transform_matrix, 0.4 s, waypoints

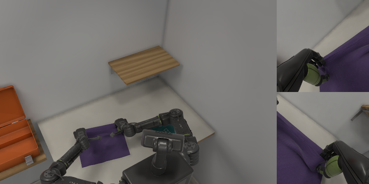R 556 -93 29, 26 -3 -97, 96 -12 26, 26, tips 15 26 124, 21 68 126, 4 68 125, -13 68 122, -28 70 109. L 606 138 34, 27 -7 -96, -93 23 -28, 31, tips 15 -25 125, 21 -71 125, 4 -71 125, -13 -69 122, -28 -71 110. Base. Camera -386 420 1429, 59 -41 -70, -54 -84 5
right matrix: 0.126 0.959 0.256 0.556 0.992 -0.122 -0.031 -0.093 0.001 0.257 -0.966 0.029; gripper: 0.026; thumb: 0.015 0.026 0.124; index: 0.021 0.068 0.126; middle: 0.004 0.068 0.125; ring: -0.013 0.068 0.122; little: -0.028 0.070 0.109
left matrix: -0.237 -0.933 0.272 0.606 -0.972 0.226 -0.069 0.138 0.002 -0.281 -0.960 0.034; gripper: 0.031; thumb: 0.015 -0.025 0.125; index: 0.021 -0.071 0.125; middle: 0.004 -0.071 0.125; ring: -0.013 -0.069 0.122; little: -0.028 -0.071 0.110
base: 0.000 0.000 0.000

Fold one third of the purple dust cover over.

right matrix: 0.137 0.983 0.121 0.542 0.991 -0.136 -0.015 -0.087 0.001 0.122 -0.993 0.027; gripper: 0.038; thumb: 0.015 0.020 0.124; index: 0.021 0.073 0.126; middle: 0.004 0.074 0.125; ring: -0.013 0.074 0.121; little: -0.028 0.076 0.109
left matrix: -0.228 -0.965 0.132 0.594 -0.974 0.225 -0.036 0.144 0.005 -0.137 -0.991 0.032; gripper: 0.042; thumb: 0.015 -0.021 0.125; index: 0.021 -0.077 0.125; middle: 0.004 -0.076 0.125; ring: -0.013 -0.073 0.121; little: -0.027 -0.075 0.109
